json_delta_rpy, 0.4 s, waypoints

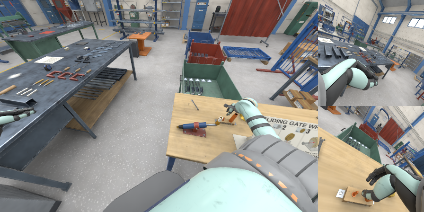R 255 -702 108, 9 2 -100, 45 -89 2, 21, tips 13 22 104, 20 57 105, 6 56 105. L 521 255 381, 47 -83 -31, -87 -50 0, 0, tips 12 -34 104, 20 -40 105, 5 -41 105. Base. Head -29 46. Camera 66 -40 681, 61 -33 -72, -48 -88 0

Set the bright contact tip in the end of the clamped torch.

{"right": {"position": {"x": 2.1, "y": 0.4, "z": -69.7}, "rotation": {"roll": -1.3, "pitch": 5.2, "yaw": 2.9}, "thumb": {"thumb_x": 0.2, "thumb_y": -0.1, "thumb_z": 0.0}, "index": {"index_x": 0.0, "index_y": 0.1, "index_z": 0.0}, "middle": {"middle_x": 0.0, "middle_y": 0.1, "middle_z": 0.0}}, "left": {"position": {"x": 0.3, "y": 0.0, "z": -0.3}, "thumb": {"thumb_x": 0.0, "thumb_y": -3.7, "thumb_z": -1.2}, "index": {"index_x": 0.3, "index_y": 0.0, "index_z": -0.5}, "middle": {"middle_x": -0.1, "middle_y": 1.3, "middle_z": -0.6}}, "base": {"forward": 0.0, "left": -0.1, "turn_left": 0.0}, "head": {"pan": -0.1, "tilt": -0.1}}
